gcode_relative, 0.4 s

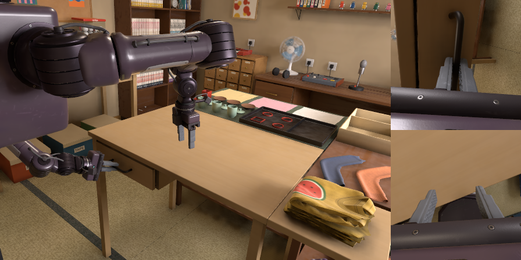R 533 -150 892, 8 -3 -100, -34 -94 0, 59. L 443 151 703, 91 -18 -37, -37 0 -93, 10. Base. Camera -202 -709 1332, 75 53 -39, 60 -80 6

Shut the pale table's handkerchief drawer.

T2 G91 G1 X6.3 Y0.3 Z0.0 A0.0 B0.0 C0.0 S0.0
